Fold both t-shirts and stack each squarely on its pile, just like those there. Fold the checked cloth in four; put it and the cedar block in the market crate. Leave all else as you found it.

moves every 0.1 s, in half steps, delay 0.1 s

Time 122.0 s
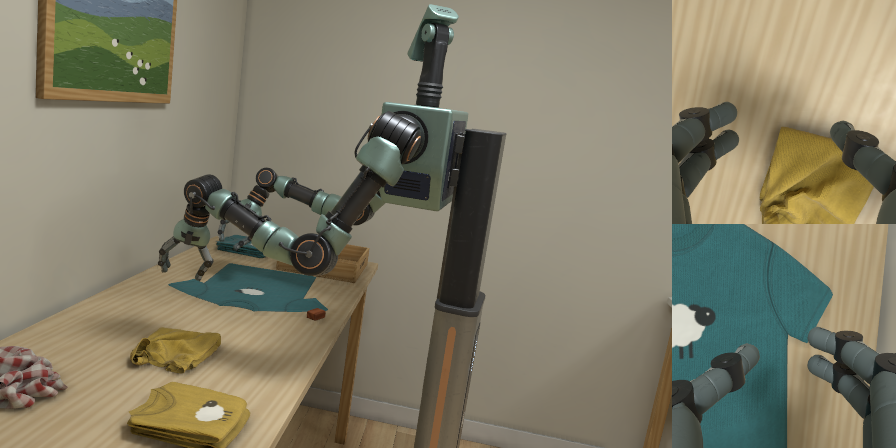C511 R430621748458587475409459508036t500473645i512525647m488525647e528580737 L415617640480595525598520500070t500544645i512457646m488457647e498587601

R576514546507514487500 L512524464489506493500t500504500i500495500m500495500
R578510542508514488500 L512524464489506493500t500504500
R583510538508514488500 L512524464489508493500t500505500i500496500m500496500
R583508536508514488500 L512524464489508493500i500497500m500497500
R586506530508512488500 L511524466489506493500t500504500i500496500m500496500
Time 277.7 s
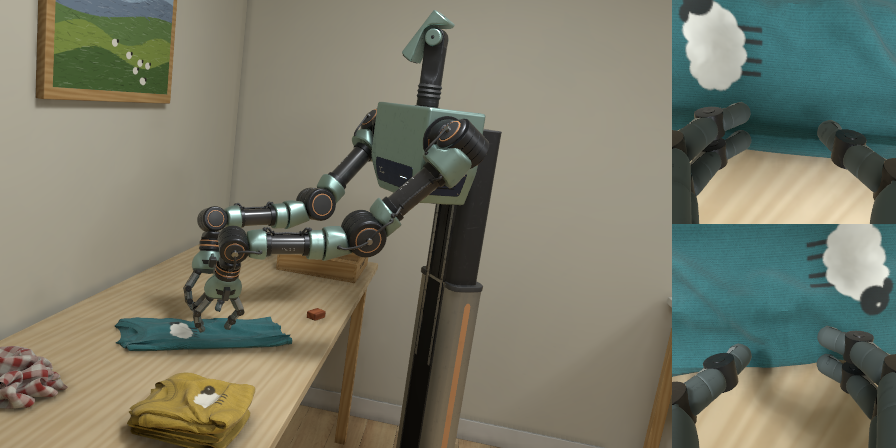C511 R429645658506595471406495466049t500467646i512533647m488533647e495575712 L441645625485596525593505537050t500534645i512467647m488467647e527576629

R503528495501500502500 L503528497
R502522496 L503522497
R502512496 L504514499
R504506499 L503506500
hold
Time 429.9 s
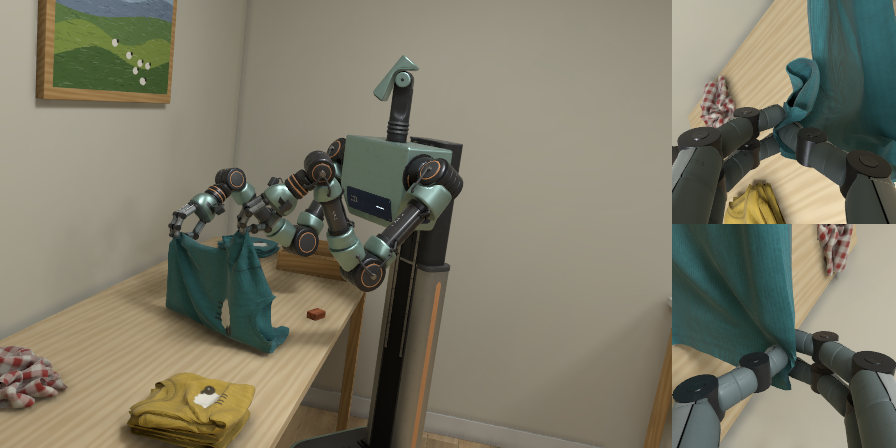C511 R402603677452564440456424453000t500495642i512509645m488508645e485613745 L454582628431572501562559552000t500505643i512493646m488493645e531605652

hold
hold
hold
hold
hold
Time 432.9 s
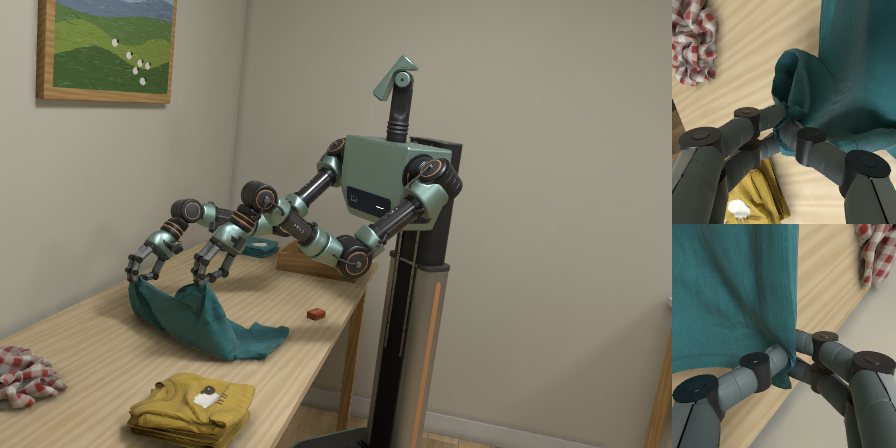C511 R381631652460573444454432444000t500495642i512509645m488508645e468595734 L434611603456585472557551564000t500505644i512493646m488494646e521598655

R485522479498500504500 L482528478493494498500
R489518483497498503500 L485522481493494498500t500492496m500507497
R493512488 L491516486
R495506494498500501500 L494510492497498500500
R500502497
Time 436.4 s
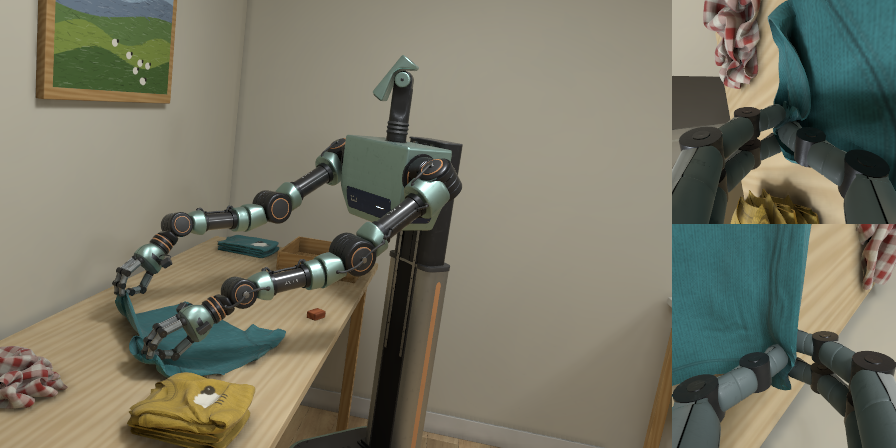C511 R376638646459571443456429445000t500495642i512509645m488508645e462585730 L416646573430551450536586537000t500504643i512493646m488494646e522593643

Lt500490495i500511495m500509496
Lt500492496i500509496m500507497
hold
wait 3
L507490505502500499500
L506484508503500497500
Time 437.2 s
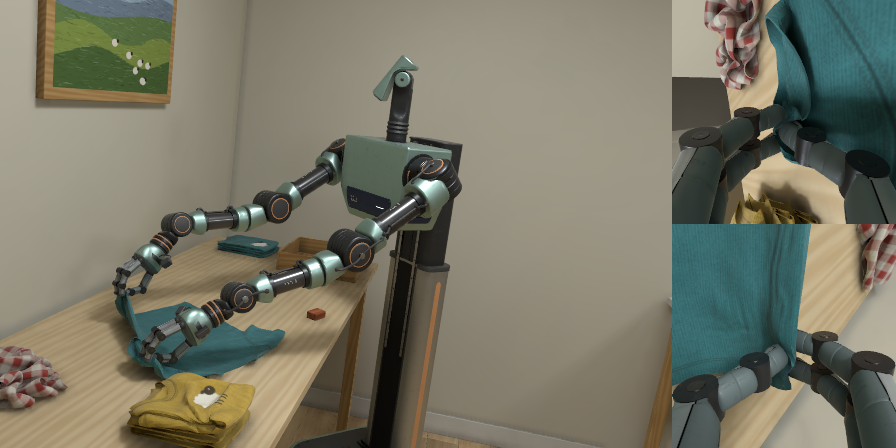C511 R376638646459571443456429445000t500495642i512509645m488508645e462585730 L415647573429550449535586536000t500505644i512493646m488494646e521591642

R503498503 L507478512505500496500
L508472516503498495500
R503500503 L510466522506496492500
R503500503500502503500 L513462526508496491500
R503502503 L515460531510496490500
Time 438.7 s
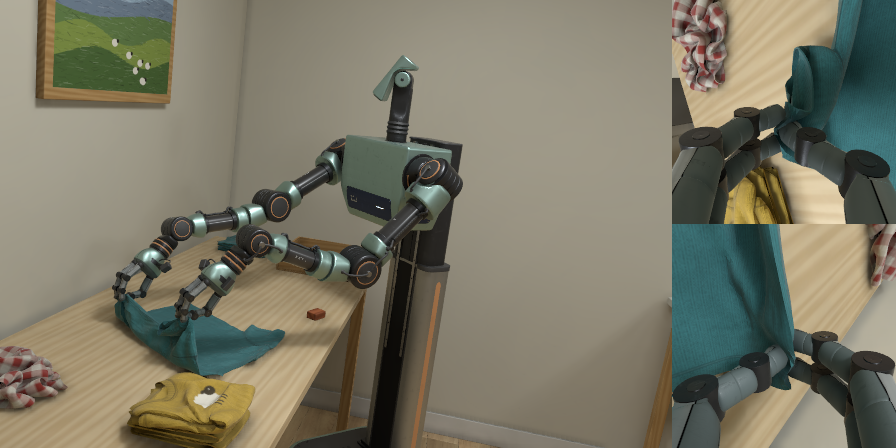C511 R376642647458571444455430445000t500495642i512509645m488508645e461584730 L429630596444576466552564557000t500505644i512493646m488494646e529605655

R509506508503502500500 L531508542512506496500t500485492i500515493m500513494
R510508510503502500500 L532516539512506498500t500491496i500510496m500508497
R510506510502502499500 L532520539510506500500t500492496i500509496m500507497
R510508512502502499500 L532526539511506501500
R510508512504504499500 L529528539511506501500m500508496
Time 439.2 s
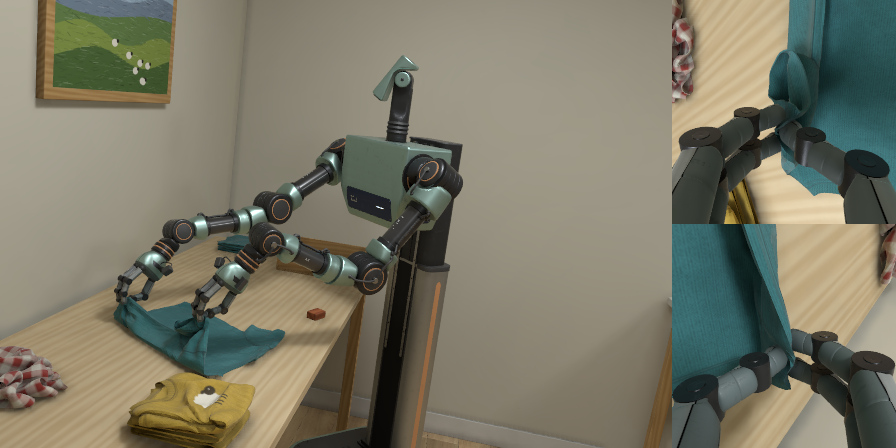C511 R378644648458573446453432444000t500495642i512509645m488508645e463587731 L437633607445580478557556560000t500505644i512493647m488494646e536611660

R510510512 L528528534510506502500
R510508510504502499500 L528528531510506502500
R510510512 L524530527510506502500
R509508511503502497500 L522528524507504502500
R508508509 L519526520507504502500
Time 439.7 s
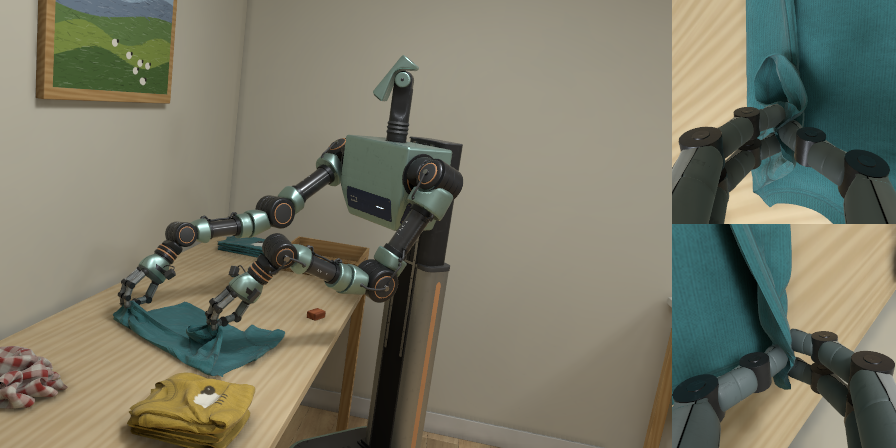C511 R379647651458575449452434443000t500495642i512509645m488508645e465589731 L444641615442581488559551562000t500505644i512493647m488494646e544616663

R506504508503500500500 L514518517505504503500
R506504508503500500500 L512516511504502502500i500510496
L506510508
R504500502 L504506505503500500500
hold
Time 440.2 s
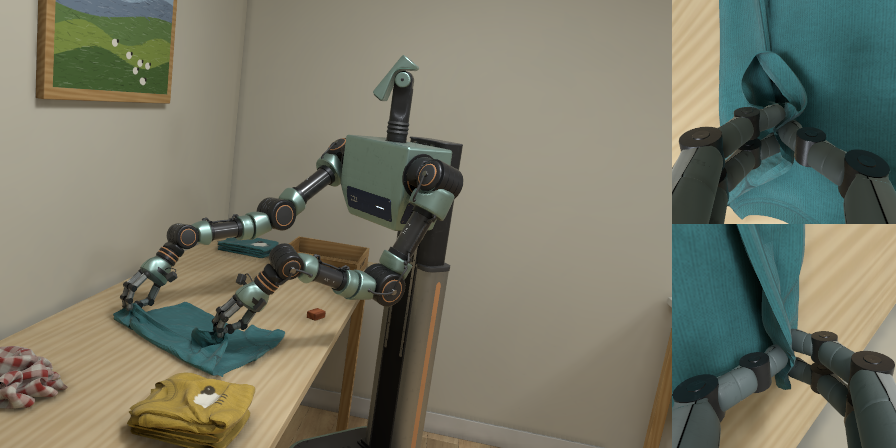C511 R380649652458576451451436442000t500495642i512509645m488508645e465590731 L447646618441580492560550563000t500505644i512493647m488494646e547618664

hold
R503496503
hold
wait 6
R503500500 L504504505502500499500
R503504500498500501500 L505510506503500495500
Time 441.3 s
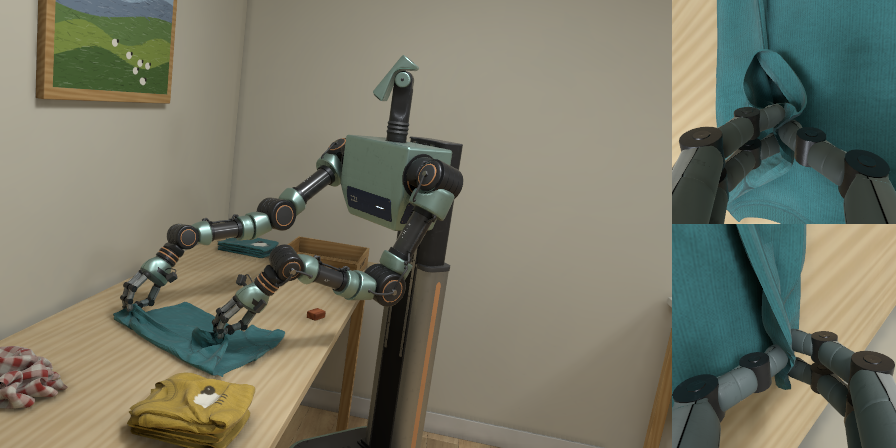C511 R380649652458576451451436442000t500495642i512509645m488508645e465590731 L447646618441580493560549563000t500505644i512493647m488494646e547618664

R502508499497500503500 L506516508505500493500
R500512500497500503500 L505516506506500492500
R500510500497500503500 L505518506508500494500
R501506502 L505514506506500495500
R503502503498500501500
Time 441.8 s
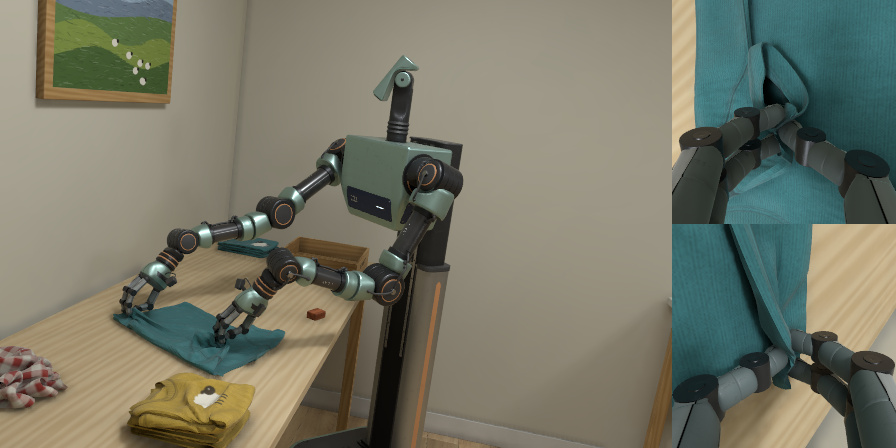C511 R380652651457575449452434443000t500495642i512509645m488508645e464589731 L448651620446584497562542566000t500505644i512493647m488494646e546617663

L503500503
hold
hold
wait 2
R503494500 L499496498
R502492499t500512494i500488494m500489495 L497494497t500495498i500507497m500505498
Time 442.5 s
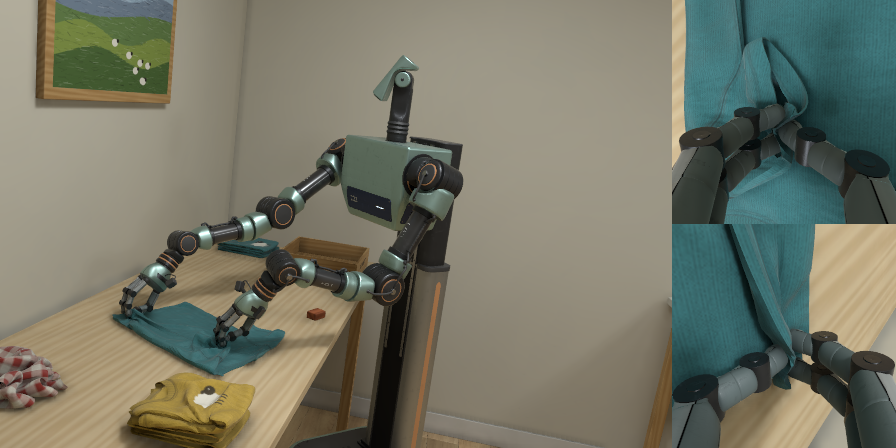C511 R380653652457574449452433443000t500495642i512509645m488508645e464589731 L448652620446584498563541566000t500505644i512493647m488494646e546617663

R500492497t500499500i500498499m500499499 L496494495t500503500i500499499m500498499
R500492500t500490503i500506501m500507501 L497494497t500507501i500497499m500495500
R501494502t500486503i500509501m500510501 L497494497t500513502i500490500m500489501
R501492502t500488503m500508502 L497494497t500508502i500494501m500494501
R500492500t500492501i500507500m500507501 L497494497t500510501i500490501m500491501
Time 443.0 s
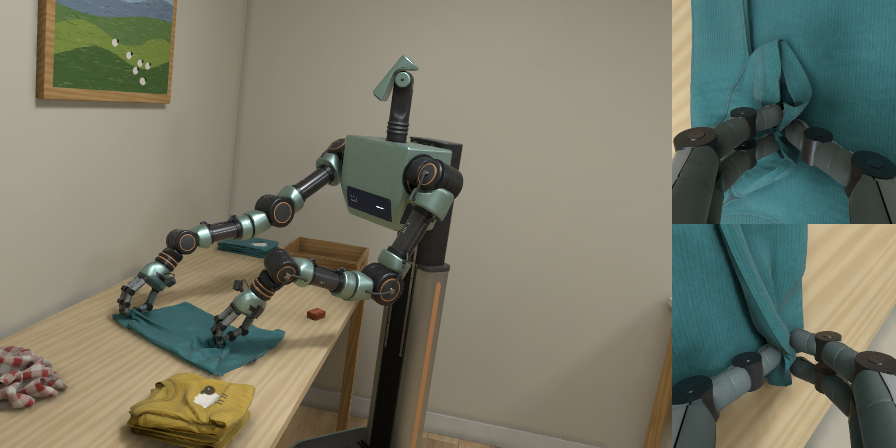C511 R379652651457574449452433443014t500484645i512515646m488515646e463587731 L447651619446584498563542566010t500514645i512487646m488487647e545616661

R502492499i500504500 L497494497t500506500i500494500m500494500
R503494500 L499494498
R504496502m500501500
hold
hold
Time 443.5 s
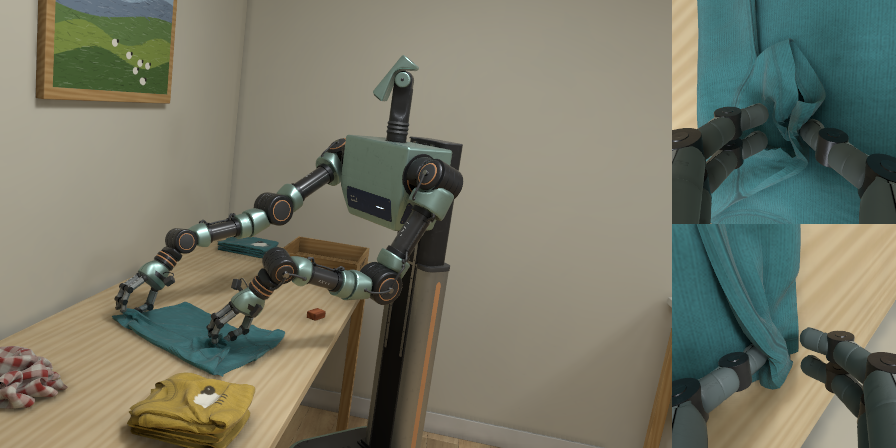C511 R379651650457574449452433443024t500479645i512520646m488520647e463586730 L446650618446584498563541566024t500521646i512480647m488480647e544616661

R508496509 L506500508
R514496517502500499500 L514500514500500497500
R524498527505500496500 L523500525500502497500
R529494533506500495500i500501500 L526498533500502497500i500499500
R532492539509498492500 L530496537503502495500
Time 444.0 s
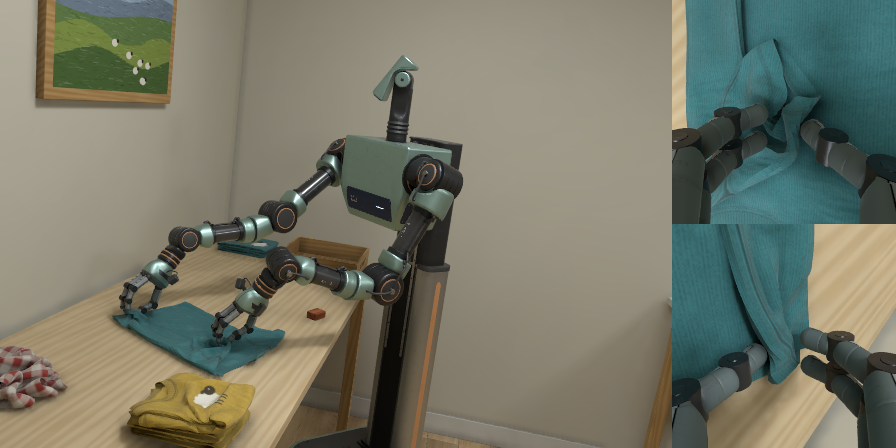C511 R383651655458577451450436441024t500479645i512520646m488520647e468595734 L450650623448585498564540566024t500521646i512480647m488480647e547618665

R532488539512498490500t500498500i500502500m500502500 L530490537504504492500t500502500i500498500m500498500
R529480533518496488500 L528480534504506489500
R530474524521496485500t500498500i500502500m500503500 L530472530504506486500t500503500i500498500m500497500
R536464509520496484500 L538466518504506486500
R547466498520496484500t500498500i500502500m500502500 L548470508503506487500t500502500i500498500m500498500
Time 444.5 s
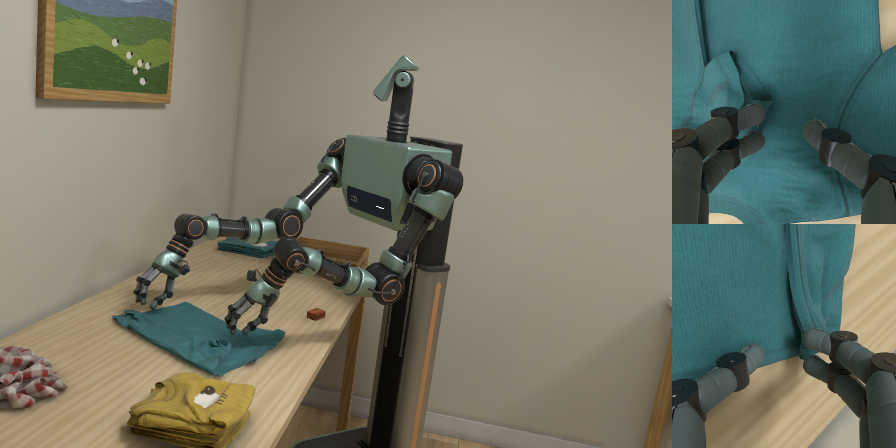C511 R391646662469587462446451432029t500476645i512522646m488523647e471598734 L458645630456590503570532564030t500524646i512478647m488477647e547618669

R556470493521496485500 L555478504504508489500
R558476492521498485500 L558484505506508488500
R555486494520498484500 L556492506504506486500
R551496500520496484500 L552496510504506486500
R546502506521496485500 L545500515504506486500
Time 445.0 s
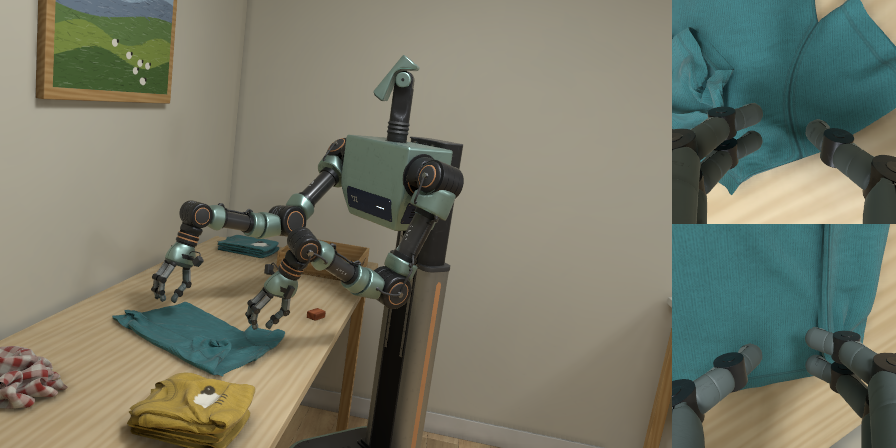C511 R404642661483596478443472423032t500475645i512524646m488524647e474593727 L472642632466594509577522561032t500525646i512476647m488476647e552620666

R546506509522496482500 L545502517504506486500
R540508511520496484500 L541506518506506488500
R534510511517496486500 L534506516504506489500
R528510509512498490500 L526506513502504493500
R519508508508500494500 L519504510501502494500
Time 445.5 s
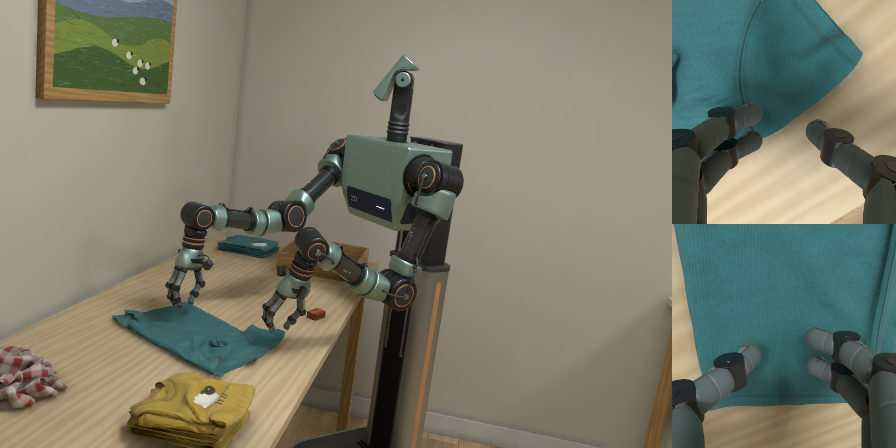C511 R414645663496600494443492418032t500475645i512524646m488524647e473589723 L482644635476596513581512557032t500525646i512476647m488476647e556621667

hold
R504500505502500499500
hold
hold
R501498502
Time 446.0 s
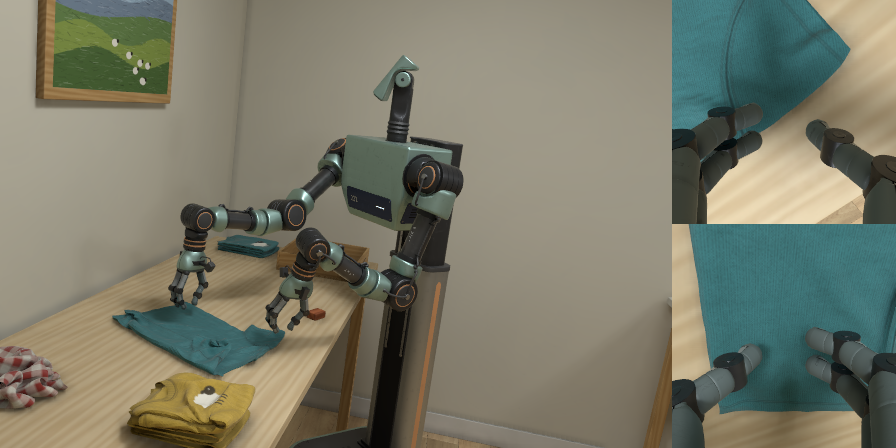C511 R415645663497600496443495418032t500475645i512524646m488524647e473589723 L483644636478597513581511557032t500525646i512476647m488476647e556621668

hold
B498497495
B492488482
B486479467
B483475461
B487481471
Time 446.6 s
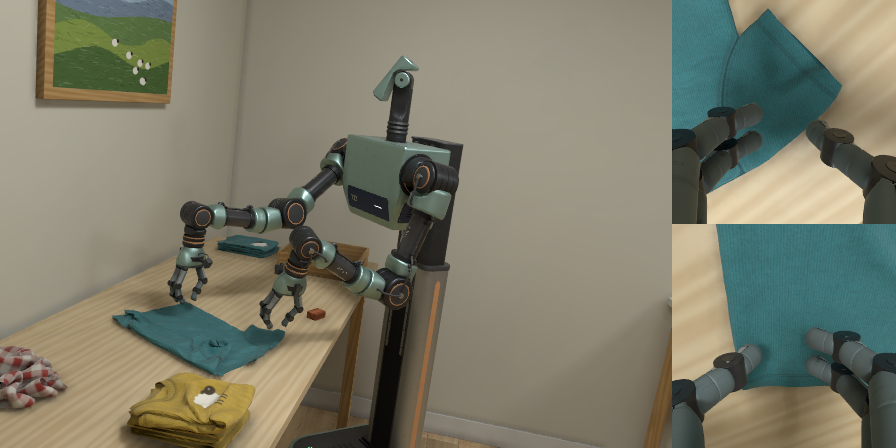C511 R410645683497600496437495423032t500475645i512524646m488524647e473589738 L476644650479596515586511551032t500525646i512476647m488476647e551621677

hold
hold
hold
hold
hold
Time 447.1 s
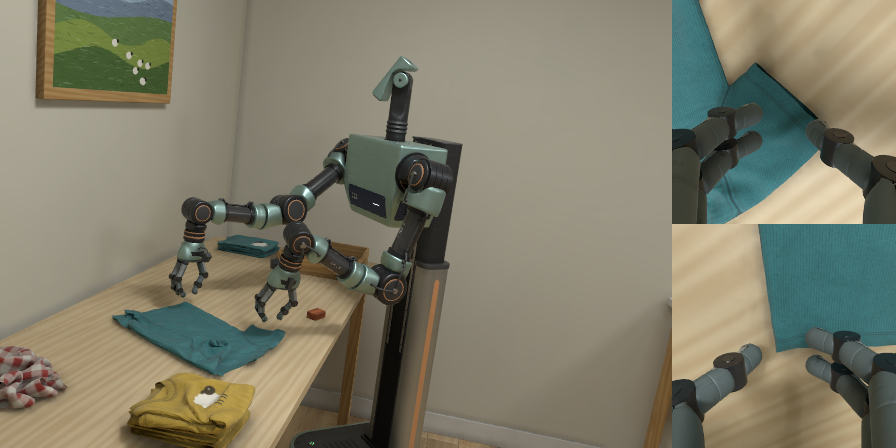C511 R410646687497600497435495424032t500475645i512524646m488524647e473588742 L474645654479596516587511549032t500525646i512476647m488476647e550621679

hold
hold
hold
hold
hold
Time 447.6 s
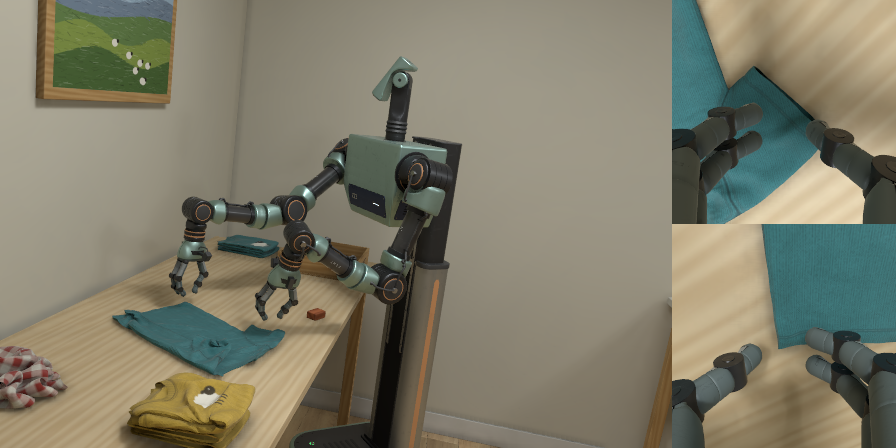C511 R410645689497600496435495424032t500475645i512524646m488524647e473589742 L474644655479597516587511549032t500525646i512476647m488476647e550621680

R501504502 L505504503500492500500
R501510502 L509512505499484498500
R502516499 L514520504499474498500
R500518497 L515524503499470498500
R500522497 L515524503497468500500
